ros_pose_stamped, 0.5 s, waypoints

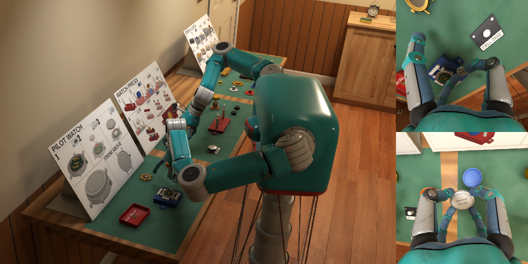R 406 -254 81, 40 2 -92, -81 -45 -36, 41, tips 0 -27 123, 27 0 123, 0 27 123, -27 0 123. L 414 20 62, 0 0 -100, -29 -96 0, 15, tips 0 15 111, 80 0 120, 0 -14 111, -84 0 118. Base. Camera 331 1489 1108, 0 -87 -50, -100 -3 5
right_pose: {position: {x: 0.4056, y: -0.2542, z: 0.0806}, orientation: {x: -0.836, y: 0.510, z: -0.168, w: 0.116}}
right_gripper: {position: 0.0408}
right_thumb: {thumb_x: 0.0000, thumb_y: -0.0268, thumb_z: 0.1233}
right_index: {index_x: 0.0272, index_y: 0.0000, index_z: 0.1234}
right_middle: {middle_x: 0.0000, middle_y: 0.0274, middle_z: 0.1230}
right_ring: {ring_x: -0.0270, ring_y: 0.0000, ring_z: 0.1227}
left_pose: {position: {x: 0.4144, y: 0.0199, z: 0.0623}, orientation: {x: -0.989, y: 0.147, z: -0.001, w: 0.001}}
left_gripper: {position: 0.0149}
left_thumb: {thumb_x: 0.0000, thumb_y: 0.0145, thumb_z: 0.1111}
left_index: {index_x: 0.0799, index_y: 0.0000, index_z: 0.1196}
left_middle: {middle_x: 0.0000, middle_y: -0.0138, middle_z: 0.1110}
left_ring: {ring_x: -0.0840, ring_y: 0.0000, ring_z: 0.1180}
base: {forward: 0.0000, left: 0.0000, turn_left: 0.000}

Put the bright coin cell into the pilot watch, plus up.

right_pose: {position: {x: 0.4055, y: -0.2542, z: 0.0809}, orientation: {x: -0.836, y: 0.510, z: -0.168, w: 0.116}}
right_gripper: {position: 0.0259}
right_thumb: {thumb_x: 0.0000, thumb_y: -0.0200, thumb_z: 0.1207}
right_index: {index_x: 0.0183, index_y: 0.0010, index_z: 0.1209}
right_middle: {middle_x: 0.0010, middle_y: 0.0176, middle_z: 0.1200}
right_ring: {ring_x: -0.0191, ring_y: 0.0010, ring_z: 0.1206}
left_pose: {position: {x: 0.4299, y: 0.0835, z: 0.0620}, orientation: {x: -0.989, y: 0.147, z: 0.000, w: 0.002}}
left_gripper: {position: 0.0006}
left_thumb: {thumb_x: 0.0000, thumb_y: 0.0108, thumb_z: 0.1089}
left_index: {index_x: 0.0795, index_y: 0.0000, index_z: 0.1198}
left_middle: {middle_x: 0.0000, middle_y: -0.0086, middle_z: 0.1080}
left_ring: {ring_x: -0.0830, ring_y: 0.0000, ring_z: 0.1186}
